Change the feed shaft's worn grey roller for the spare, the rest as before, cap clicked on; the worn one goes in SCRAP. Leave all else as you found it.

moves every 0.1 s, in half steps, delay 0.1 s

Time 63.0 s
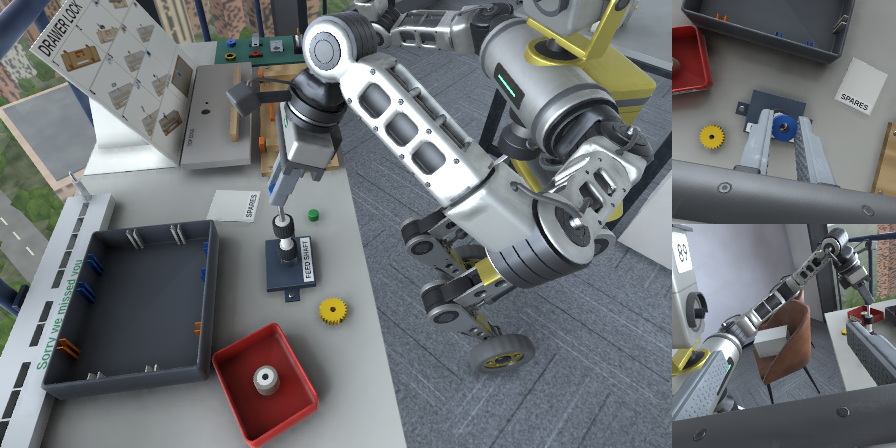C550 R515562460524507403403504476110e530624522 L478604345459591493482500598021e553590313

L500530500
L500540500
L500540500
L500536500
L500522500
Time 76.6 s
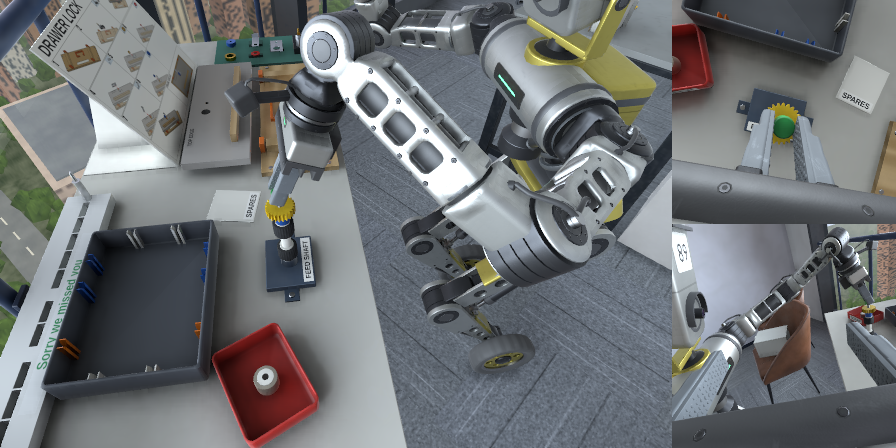C550 R515562460524507403403504476110e530624522 L478604345460592493482500598019e552590314

L502516499
L500518500
L500518500
L500516500501500497500
L500522500502500495500
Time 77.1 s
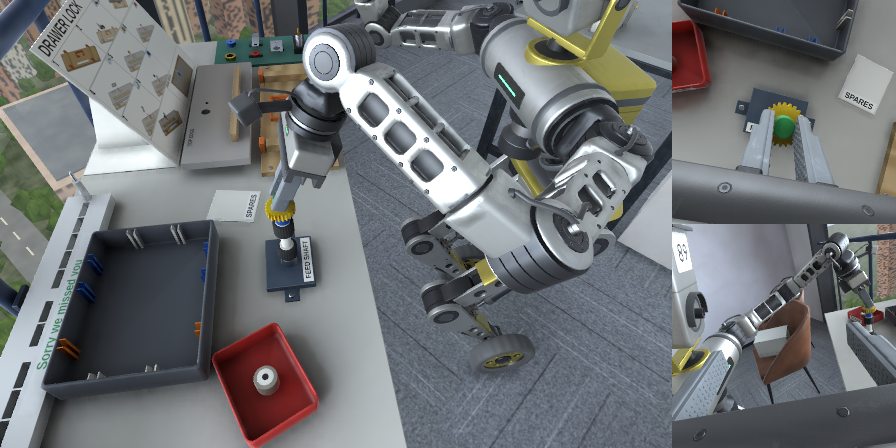C550 R515562460524507403403504476110e530624522 L478607345459591493482500598019e553591313

L500526500
L500530500501500493500
hold
hold
L500520500500500496500
L500510500
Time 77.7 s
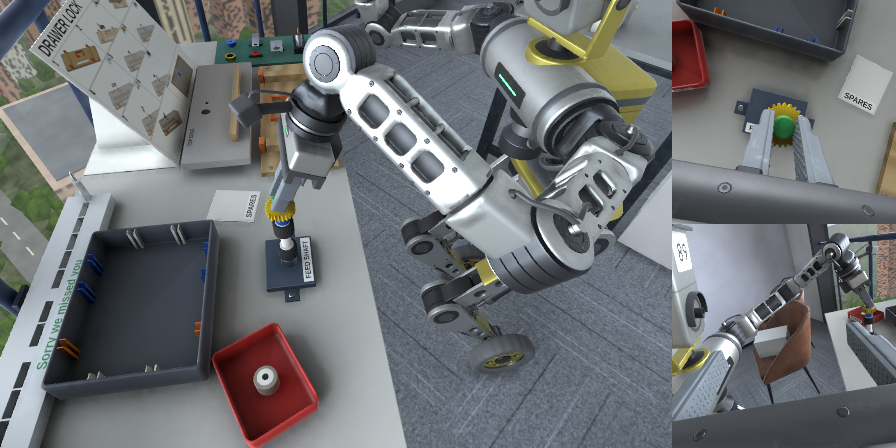C550 R515562460524507403403504476110e530624522 L478607345459591493482500598019e553591313

L500502500501500497500
L500496500500500500500
L500494500
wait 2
L500496500
L500500500500500500517
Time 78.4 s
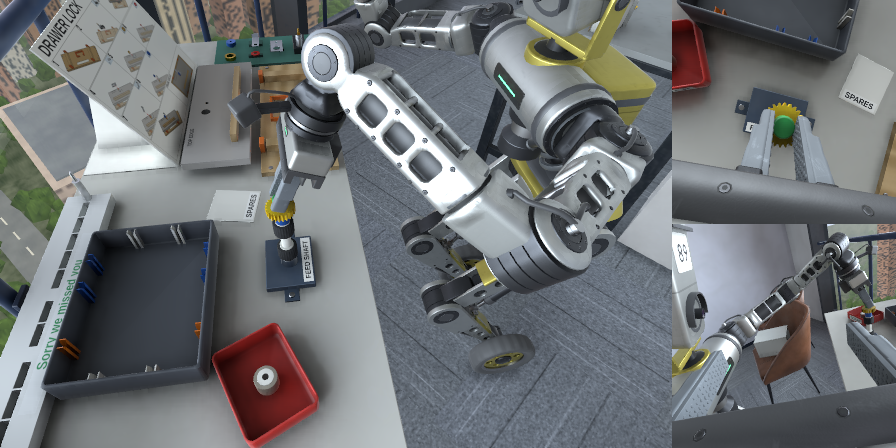C550 R515562460524507403403504476110e530624522 L478607345460591493482500598019e553591313

hold
hold
hold
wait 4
L502502499
hold
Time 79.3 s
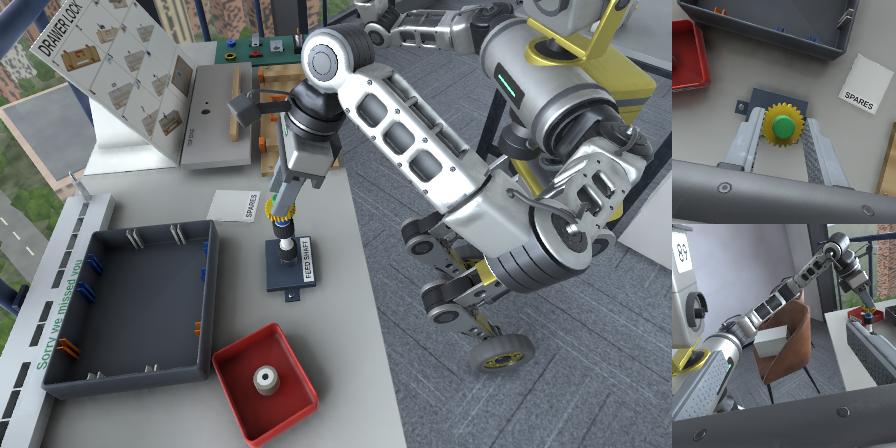C550 R515562460524507403403504476110e530624522 L478607345460591493482500598036e553591313

hold
hold
L500486500
L503466501
L509442504499500503500
L521426505499500507500e512458505
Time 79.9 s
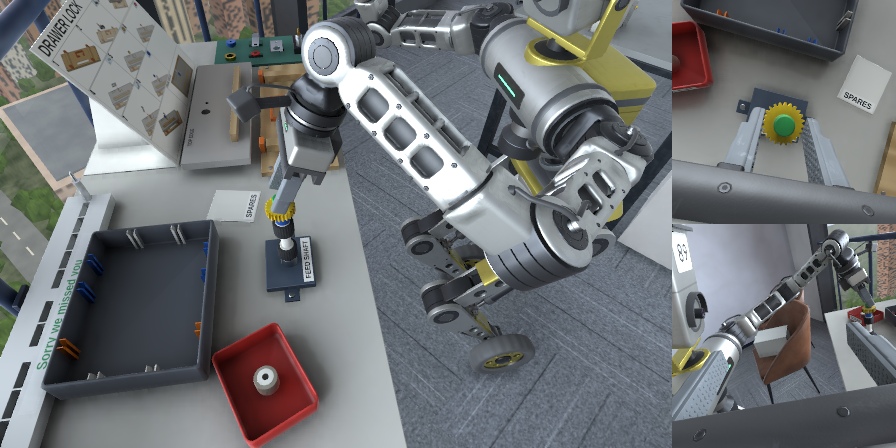C550 R515562460524507403403504476110e530624522 L479602345460591493482500598036e552588315

L542426507497500515500e539456484
L562438510495500521500e550468471
L565452511497500520500
L553462510497500515540
L535474506498500510540
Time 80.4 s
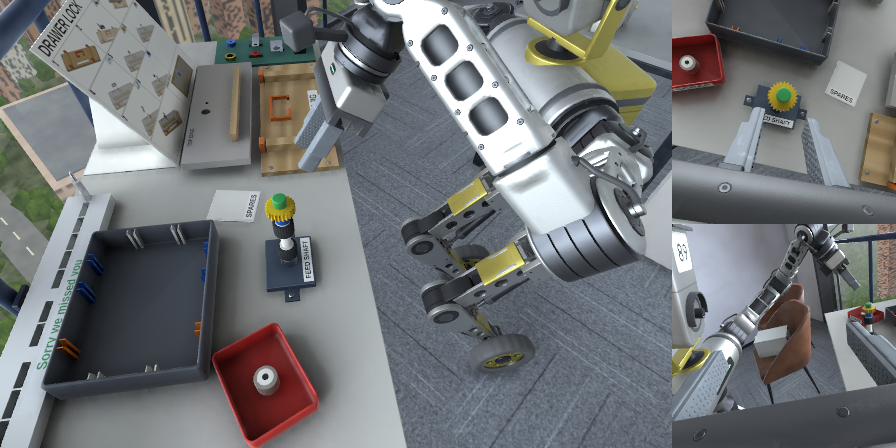C550 R515562460524507403403504476110e530624522 L492586347447584490482500598036e562581309

L522484504498500505540e519490492
L510494502e513492495
hold
hold
hold
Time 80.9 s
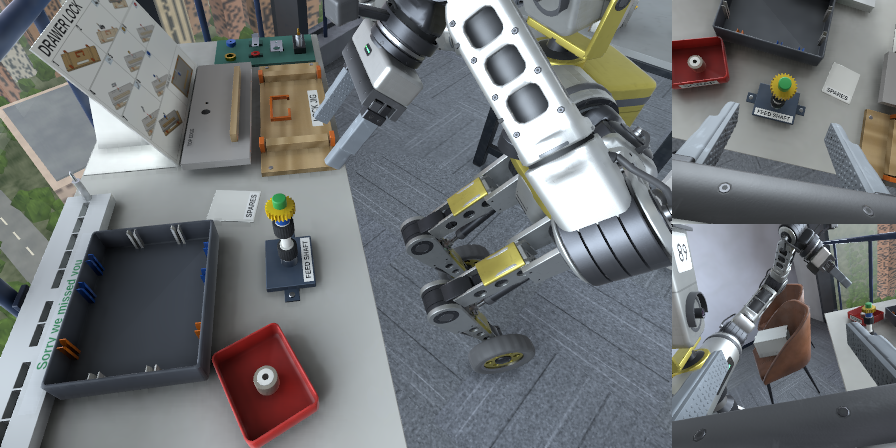C550 R515562460524507403403504476110e530624522 L496583348444582489482500598081e565579308

hold
hold
hold
hold
hold
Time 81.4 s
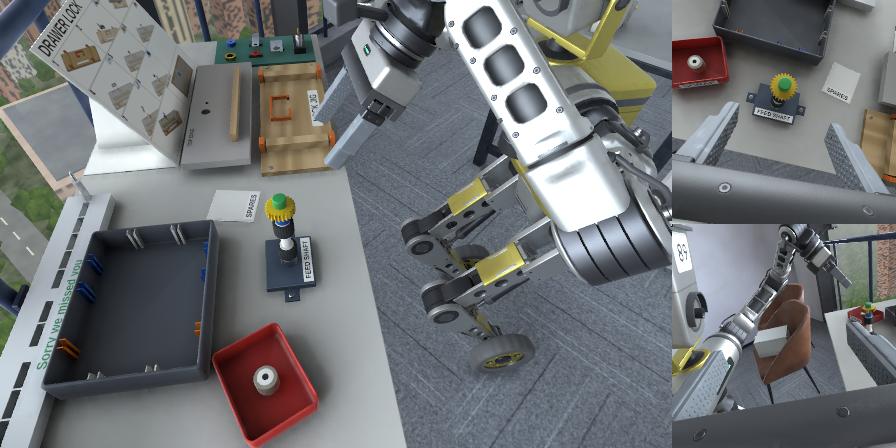C550 R515562460524507403403504476110e530624522 L496583348444582489482500598081e565579308

hold
hold
hold
hold
hold
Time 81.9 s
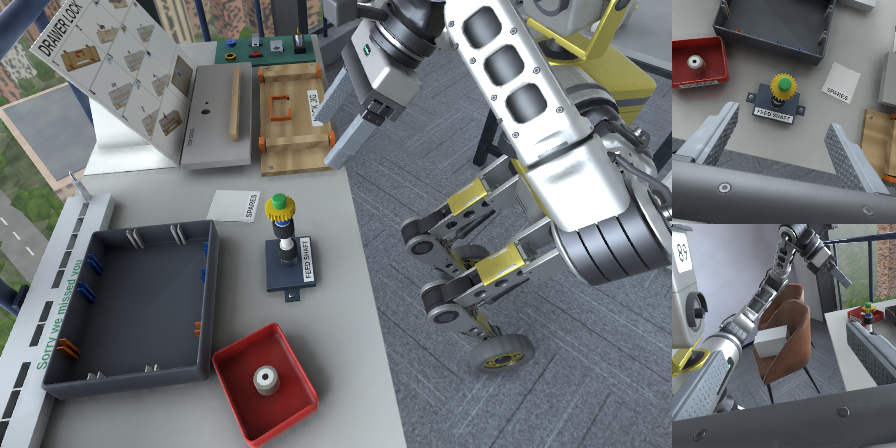C550 R515562460524507403403504476110e530624522 L496583348444582489482500598081e565579309

done
